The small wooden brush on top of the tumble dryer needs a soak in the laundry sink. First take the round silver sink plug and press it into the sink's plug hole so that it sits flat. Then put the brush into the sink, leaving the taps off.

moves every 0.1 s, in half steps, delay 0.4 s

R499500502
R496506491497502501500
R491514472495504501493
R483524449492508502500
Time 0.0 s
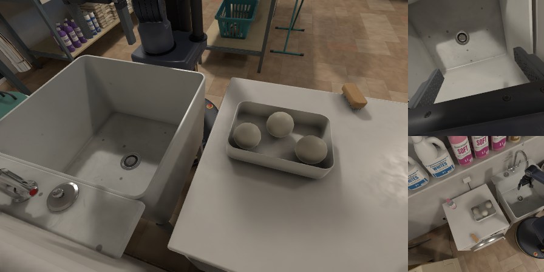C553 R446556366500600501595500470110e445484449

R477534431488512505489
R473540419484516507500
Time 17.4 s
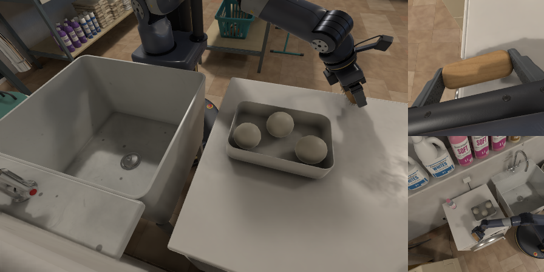C553 R610600367565576498498500400095e510535419

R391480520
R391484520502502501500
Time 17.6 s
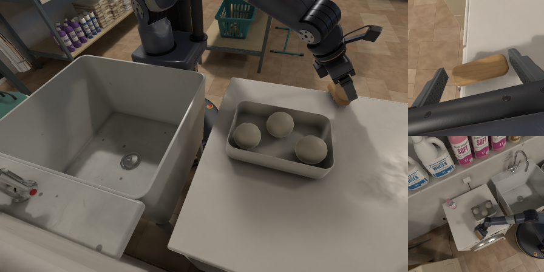C553 R601595369565576498497500400095e504525421

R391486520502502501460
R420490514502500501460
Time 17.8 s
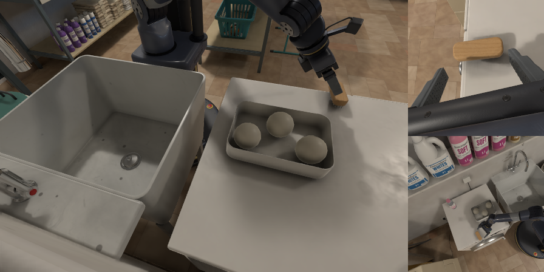C553 R590593371565576498497500400095e497515424

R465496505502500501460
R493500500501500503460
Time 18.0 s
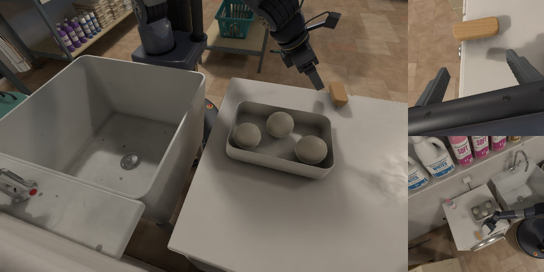C553 R578591373565576497495499400084e490507427

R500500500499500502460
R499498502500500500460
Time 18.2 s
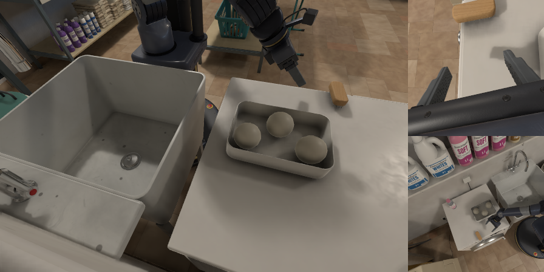C553 R567589375565576496494500400078e482501430

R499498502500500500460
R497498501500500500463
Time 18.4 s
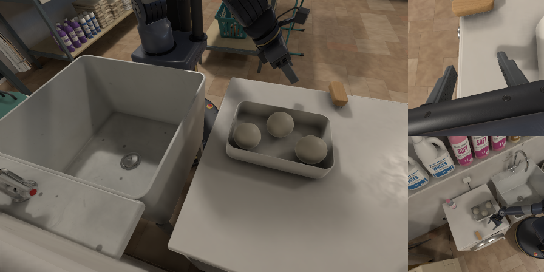C553 R565589375565576497494500400060e480499431

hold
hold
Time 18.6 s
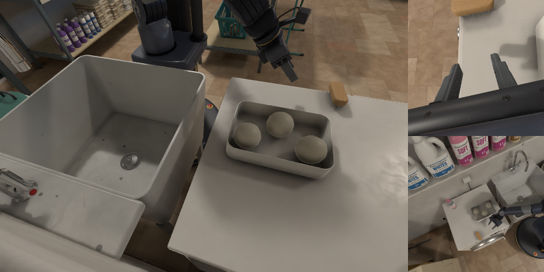C553 R565589375564577496494500400042e480499431

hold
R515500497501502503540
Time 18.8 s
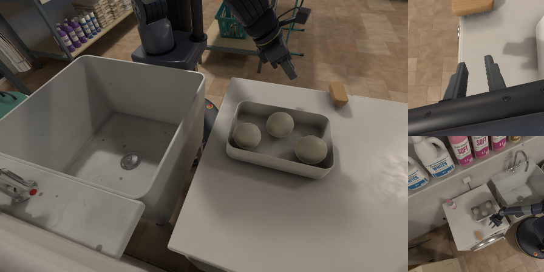C553 R565589375564577496494500400024e480499431

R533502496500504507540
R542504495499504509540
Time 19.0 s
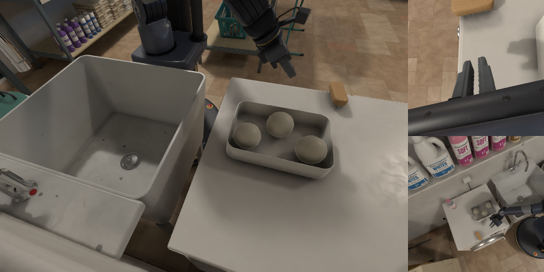C553 R565589375564577496494500400006e480499431

R542504495499506509540
R542504495500506512540
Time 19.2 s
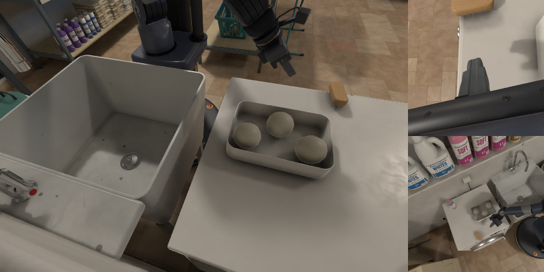C553 R565589375564577496494500400000e480499431

R542504495502506513540
R541504494502506513540
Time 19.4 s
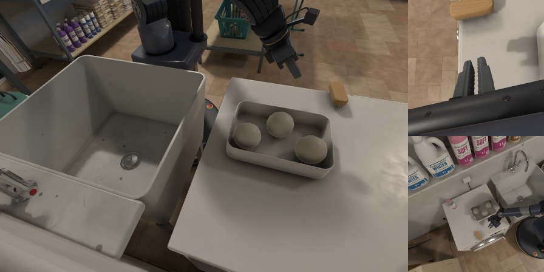C553 R569590374561579496493500400013e482501430

R540504495502506513540
R541504496500506512540
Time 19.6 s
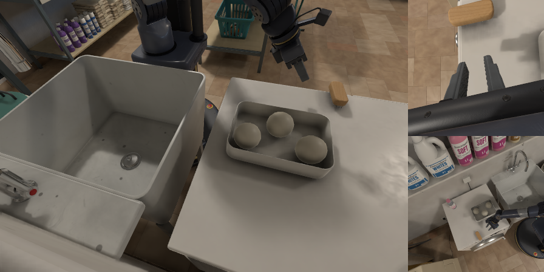C553 R574590373558581494490500400031e486503430

R542504495500508512540
R550504494501508514539
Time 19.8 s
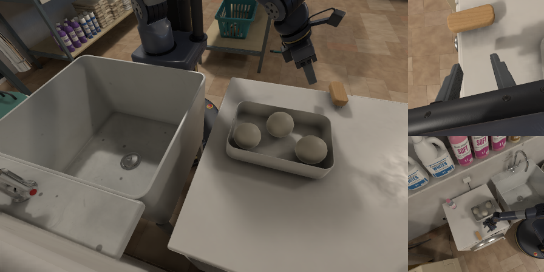C553 R579591373554584494488500401049e490506429

R553506492503506515500
R547506495503506511500
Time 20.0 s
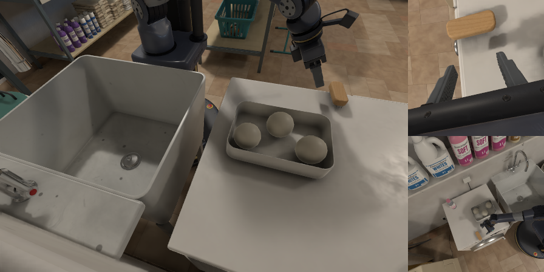C553 R583592372549587493486500401067e494509428

R533506496500504507500
R517502498501502503500
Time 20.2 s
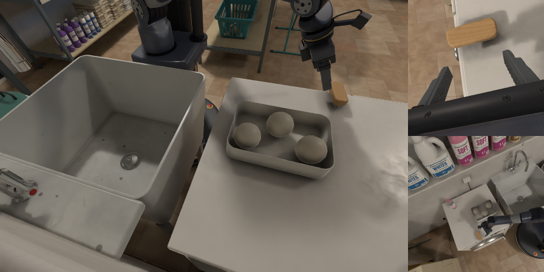C553 R588592371544589492483500401085e498513427

hold
hold
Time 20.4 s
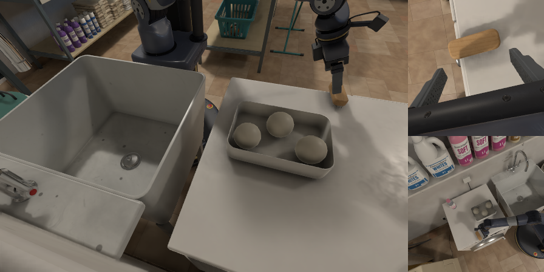C553 R594593370539592493481500402103e504521425

hold
R505516499
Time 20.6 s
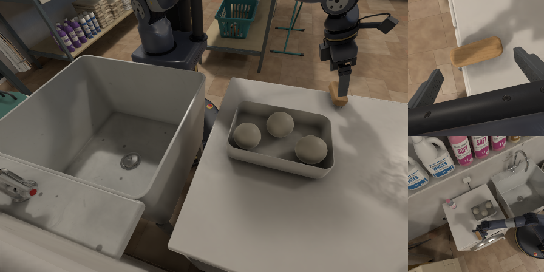C553 R598594370537593492480500402110e508526424

R513536498500498500500
R515548497
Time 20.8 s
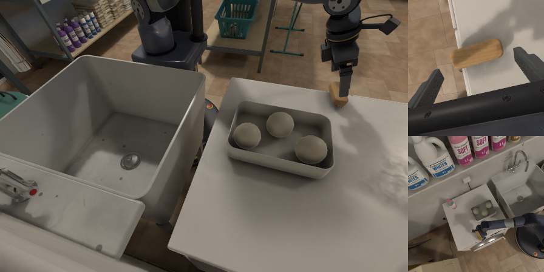C553 R598594370537593493480500402110e509528424

R514544499498498499500
R512536500
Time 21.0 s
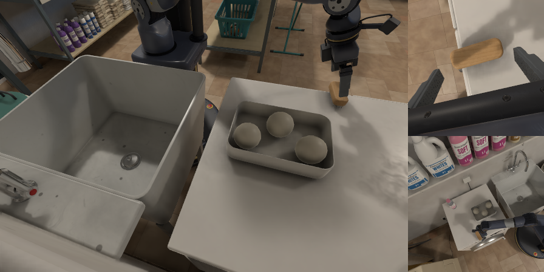C553 R598594370537593492480500402110e509528424

R507524500
R503512499500500500500
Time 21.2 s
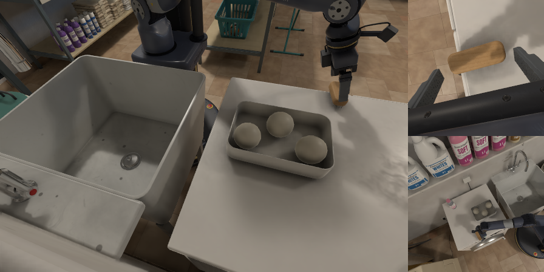C553 R600599369537593493480500402110e510531423

hold
hold
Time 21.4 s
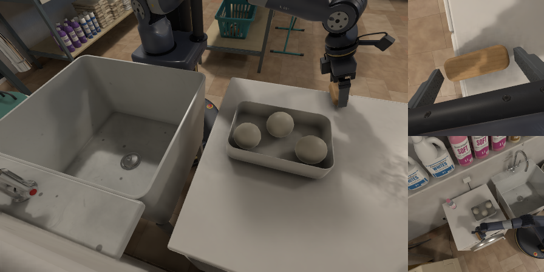C553 R602604369537593493481500402110e512534422

hold
R499498502500500500460
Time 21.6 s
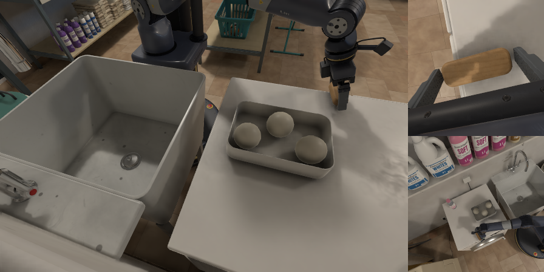C553 R602606369537593493481500402110e513537422

R499498502500500500460
R499498502500500500460
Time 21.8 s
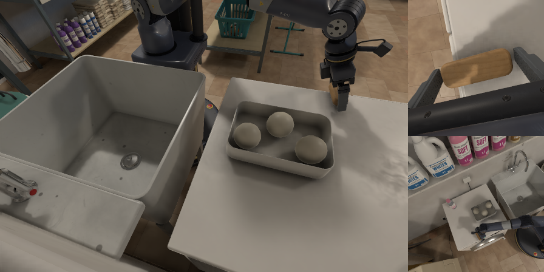C553 R602607369537593493481500402110e513538422

R497498501500500500460
R497498501500500500490
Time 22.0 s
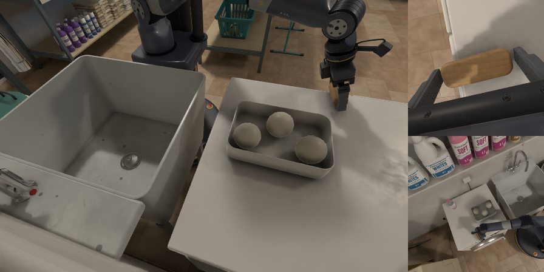C553 R602607369537593493481500402109e513537422

R497498501500500500490
R499498502500500500490
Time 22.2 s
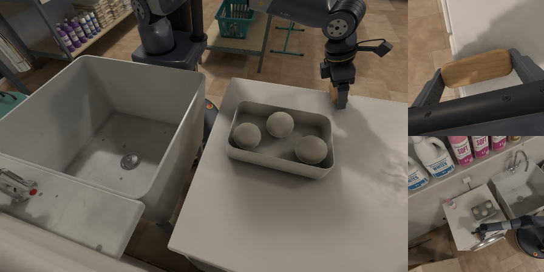C553 R603607369537593493481500402095e513538422

hold
hold
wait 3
